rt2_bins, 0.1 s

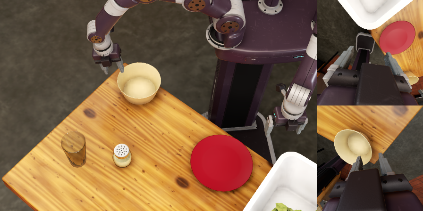R 46 -588 146, 3 21 -98, -11 -97 -21, 50. L 411 -43 240, 0 0 -100, 0 -100 0, 94. Camera 1206 -559 1777, -52 6 -85, 10 100 1

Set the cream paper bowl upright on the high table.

0 128 129 120 132 129 127 120 128 128 128 128 128 128 0
